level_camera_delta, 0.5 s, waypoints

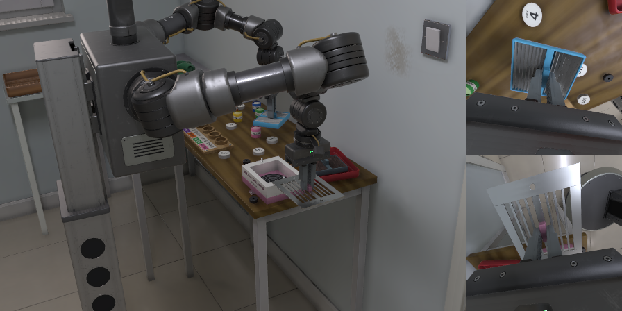R 161 708 1282, 0 100 0, -91 0 -42, 11. L 99 702 1795, 0 100 0, -44 0 -90, 10. Base. Camera 1592, -2 43 90, 100 5 0

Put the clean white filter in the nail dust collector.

R500500500500500500497 L488500295500435500497 B500500500
